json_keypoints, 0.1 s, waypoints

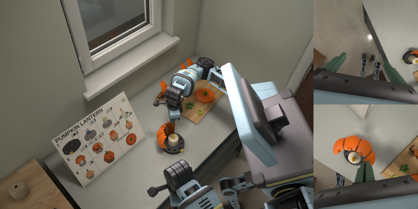R 455 -289 154, 0 0 -100, 10 -100 0, 4. L 494 179 307, 0 0 -100, 0 -100 0, 110. Base. Camera 574 527 1262, -3 -64 -77, -100 5 -1
{"right": {"points": [455.4, -289.0, 273.6, 454.3, -277.5, 153.6, 456.6, -301.1, 153.6]}, "left": {"points": [494.2, 179.2, 427.4, 494.3, 114.2, 307.4, 494.2, 244.2, 307.4]}, "base": [0.0, 0.0, 0.000]}

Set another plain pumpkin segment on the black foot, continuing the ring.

{"right": {"points": [455.2, -289.7, 269.6, 454.6, -279.3, 149.6, 456.4, -299.3, 149.6]}}
